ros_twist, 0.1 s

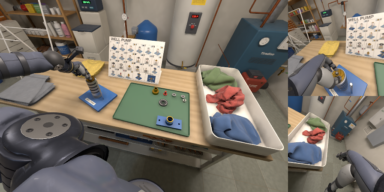R 516 -325 274, 0 0 -100, 100 0 0, 96, tips 15 -12 123, 21 106 124, 4 106 125, -13 107 122, -28 104 102. L 356 611 183, 33 -18 -93, -48 -88 0, 7, tips 16 -31 124, 15 -60 125, 7 -45 63, -10 -43 55, -22 -42 51. Base. Head 36 47. Camera 115 47 585, 55 40 -73, 59 -81 0

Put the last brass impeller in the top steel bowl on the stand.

right_twist: {linear: {x: 0.000, y: 0.000, z: 0.000}, angular: {x: 0.00, y: 0.00, z: 0.00}}
right_gripper: {position: 0.096}
right_thumb: {thumb_x: 0.000, thumb_y: 0.000, thumb_z: 0.000}
right_index: {index_x: 0.000, index_y: 0.000, index_z: 0.000}
right_middle: {middle_x: 0.000, middle_y: 0.000, middle_z: 0.000}
right_ring: {ring_x: 0.000, ring_y: 0.000, ring_z: 0.000}
right_little: {little_x: 0.000, little_y: 0.000, little_z: 0.000}
left_twist: {linear: {x: -0.002, y: 0.000, z: -0.033}, angular: {x: 0.00, y: 0.00, z: 0.00}}
left_gripper: {position: 0.000}
left_thumb: {thumb_x: 0.000, thumb_y: 0.000, thumb_z: 0.000}
left_index: {index_x: 0.000, index_y: 0.000, index_z: 0.000}
left_middle: {middle_x: 0.000, middle_y: 0.000, middle_z: 0.000}
left_ring: {ring_x: 0.000, ring_y: 0.000, ring_z: 0.000}
left_little: {little_x: 0.000, little_y: 0.000, little_z: 0.000}
cmd_vel: {linear: {x: 0.000, y: 0.000}, angular: {z: 0.00}}
head: {pan: 0.00, tilt: 0.00}
